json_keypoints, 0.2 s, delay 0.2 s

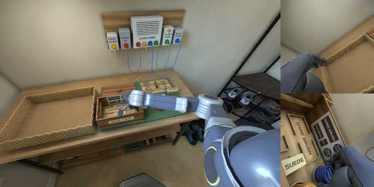R 548 -94 50, 17 -24 -96, 91 42 6, 26, tips 15 18 124, 15 74 125, 7 45 63, -10 43 56, -22 42 51. L 470 388 374, 0 0 -100, -100 0 0, 96, tips 15 12 123, 21 -106 124, 4 -106 125, -13 -107 122, -28 -104 102. Base. Head -17 46. Camera 110 -22 607, 66 -20 -72, -29 -96 0
{"right": {"points": [527.1, -66.2, 165.2, 526.6, -104.3, 49.1, 568.7, -84.7, 51.8], "thumb": [15.3, 18.0, 124.3], "index": [14.7, 74.1, 125.3], "middle": [6.5, 44.8, 62.7], "ring": [-9.9, 43.3, 55.7], "little": [-21.8, 41.6, 51.0]}, "left": {"points": [470.1, 388.2, 494.2, 411.8, 388.1, 374.4, 527.8, 388.0, 374.1], "thumb": [15.1, 12.0, 123.1], "index": [21.1, -105.7, 124.2], "middle": [4.0, -106.2, 125.3], "ring": [-12.5, -106.9, 121.5], "little": [-28.1, -104.4, 102.2]}, "base": [0.0, 0.0, 0.000], "head": [-0.295, 0.803]}

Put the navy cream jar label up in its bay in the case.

{"right": {"points": [522.8, -69.0, 200.5, 519.9, -108.2, 84.2, 567.1, -86.2, 87.3], "thumb": [15.3, 14.0, 124.3], "index": [14.8, 78.7, 125.3], "middle": [6.5, 43.8, 65.7], "ring": [-9.9, 42.3, 57.7], "little": [-21.8, 40.6, 52.0]}, "left": {"points": [470.1, 387.9, 494.4, 411.8, 387.9, 374.5, 527.8, 387.9, 374.2]}}
